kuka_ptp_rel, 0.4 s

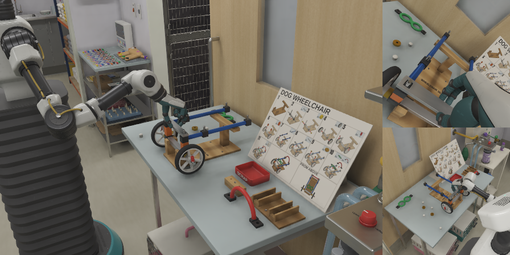R joints 9 47 106 41 -73 12, 483 -440 161, 1 -3 -100, 100 0 1, 19, tips 15 28 124, 24 61 125, 6 62 125, -10 42 56, -22 42 51. Torso joints 436. Base. Camera 0 -1630 734, 38 82 -42, 90 -44 -5

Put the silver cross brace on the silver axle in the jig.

PTP_REL {A1 -0.06, A2 -0.57, A3 -0.03, A4 -0.53, A5 -0.02, A6 -0.15}
GRIP(4.2)
